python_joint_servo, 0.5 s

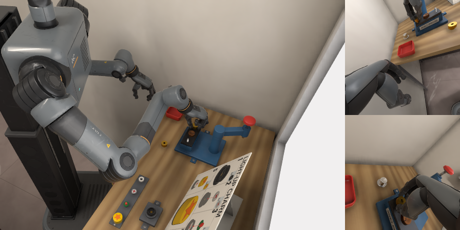R joints 39 26 -65 100 12 -74 67, 553 31 75, 0 0 -100, 99 17 0, 17, tips 17 31 123, 25 66 125, 6 62 124, -13 41 59. L joints -42 12 -20 141 -7 -67 15, 314 237 44, -10 -1 -99, -99 -5 10, 40, tips 17 -18 123, 26 -75 124, 6 -75 125, -13 -40 67. Torso joints 728. Base. Camera 386 -759 932, 6 70 -71, 100 -2 6
right.servo_j([0.688, 0.461, -1.132, 1.737, 0.216, -1.289, 1.172])
right.gripper.move(0.017)
right.move_thumb(0.017, 0.031, 0.123)
right.move_index(0.025, 0.066, 0.125)
right.move_middle(0.006, 0.062, 0.124)
right.move_ring(-0.013, 0.041, 0.059)
left.servo_j([-0.741, 0.215, -0.344, 2.455, -0.130, -1.174, 0.268])
left.gripper.move(0.040)
left.move_thumb(0.017, -0.018, 0.123)
left.move_index(0.026, -0.075, 0.124)
left.move_middle(0.006, -0.075, 0.125)
left.move_ring(-0.013, -0.040, 0.067)
torso.move(0.728)
base.move(0.000, 0.000, 0.000)

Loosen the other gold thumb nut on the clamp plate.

right.servo_j([0.951, 0.692, -1.240, 1.695, 1.152, -0.769, -0.041])
right.gripper.move(0.001)
right.move_thumb(0.019, 0.058, 0.112)
right.move_index(0.024, 0.051, 0.120)
right.move_middle(0.006, 0.050, 0.119)
right.move_ring(-0.013, 0.042, 0.057)
left.servo_j([-0.741, 0.216, -0.344, 2.459, -0.129, -1.177, 0.268])
left.gripper.move(0.041)
left.move_ring(-0.013, -0.040, 0.066)
torso.move(0.727)
